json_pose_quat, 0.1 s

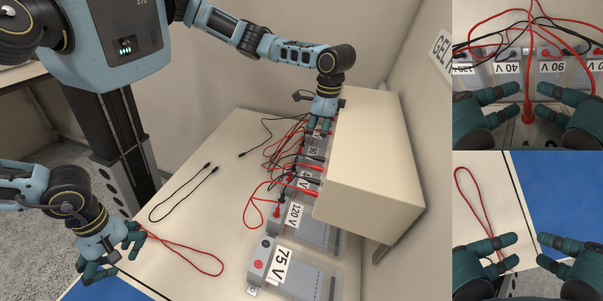R 281 -342 88, 14 0 -99, -30 -95 -4, 23, tips 19 -20 109, 19 20 109, -19 20 109, -19 -20 109. L 582 182 185, 3 0 -100, 2 100 0, 21, tips 19 19 109, 19 -18 109, -19 -19 109, -19 18 109. Base. Camera 591 -440 580, -36 69 -63, 89 45 -2
{"right": {"position": [0.281, -0.342, 0.088], "rotation": [0.010, -0.986, 0.152, -0.070], "gripper": 0.023, "thumb": [0.019, -0.020, 0.109], "index": [0.019, 0.020, 0.109], "middle": [-0.019, 0.020, 0.109], "ring": [-0.019, -0.020, 0.109]}, "left": {"position": [0.582, 0.182, 0.185], "rotation": [0.017, 0.012, 1.000, -0.001], "gripper": 0.021, "thumb": [0.019, 0.019, 0.109], "index": [0.019, -0.018, 0.109], "middle": [-0.019, -0.019, 0.109], "ring": [-0.019, 0.018, 0.109]}, "base": [0.000, 0.000, 0.000]}

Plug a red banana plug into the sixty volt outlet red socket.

{"right": {"position": [0.279, -0.342, 0.088], "rotation": [0.010, -0.986, 0.152, -0.071], "gripper": 0.024, "thumb": [0.019, -0.021, 0.109]}, "left": {"position": [0.580, 0.182, 0.186], "rotation": [0.016, 0.011, 1.000, -0.001], "gripper": 0.025, "thumb": [0.019, 0.020, 0.109], "index": [0.019, -0.021, 0.109], "middle": [-0.019, -0.021, 0.109], "ring": [-0.019, 0.021, 0.109]}}
